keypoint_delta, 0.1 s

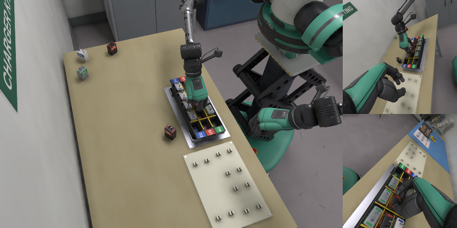R 105 878 709, -6 98 20, 31 21 -93, 24, tips 15 26 124, 24 65 125, 6 65 126, -10 43 56, -22 42 51. L 285 746 484, -4 100 2, 88 5 -47, 13, tips 15 -33 124, 24 -61 126, 6 -61 125, -10 -41 66, -22 -39 60. Base. Camera 1751, 0 80 59, 100 0 0

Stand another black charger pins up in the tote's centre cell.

R499503500501502495498500504t500499500i500501500m500501500r500499500l501499501 L500500500504500498496500502m500500500r500500500l500500500
